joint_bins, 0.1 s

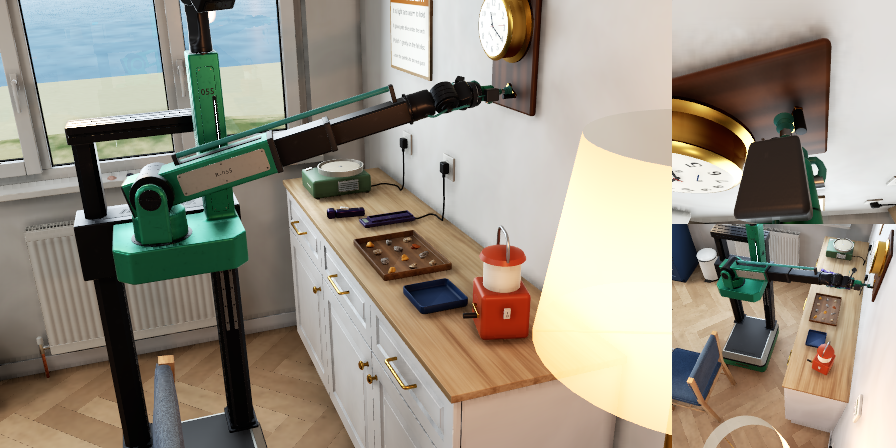R joints -79 104 132 188 38 -17 52, 192 956 543, 0 100 0, 1 0 -100, 40. Torso joints 691. Camera 1834 -7 893, -90 25 -36, 29 96 -5

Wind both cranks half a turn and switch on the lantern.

127 126 127 127 129 130 127 255 128
